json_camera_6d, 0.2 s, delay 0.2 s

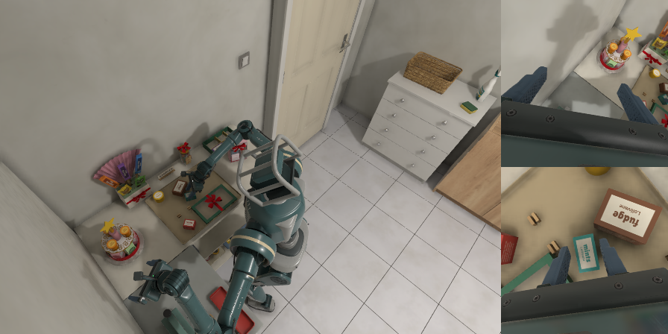R -340 143 1680, -49 65 58, -34 -75 56, 46. L -368 385 1027, -72 22 66, 30 -76 58, 110. Base. Camera 1494, 2 -60 -80
{"right": {"position": [-0.340, 0.143, 1.680], "rotation": [-0.800, -0.078, -0.595, -0.343, -0.754, 0.560], "gripper": 0.046}, "left": {"position": [-0.368, 0.385, 1.027], "rotation": [-0.627, -0.611, -0.483, 0.296, -0.761, 0.578], "gripper": 0.110}, "base": [0.000, 0.000, 0.000]}

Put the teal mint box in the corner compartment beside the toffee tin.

{"right": {"position": [-0.340, 0.147, 1.686], "rotation": [-0.800, -0.078, -0.595, -0.343, -0.754, 0.560], "gripper": 0.046}, "left": {"position": [-0.368, 0.385, 1.027], "rotation": [-0.627, -0.612, -0.483, 0.297, -0.760, 0.578], "gripper": 0.110}, "base": [0.000, 0.000, 0.000]}
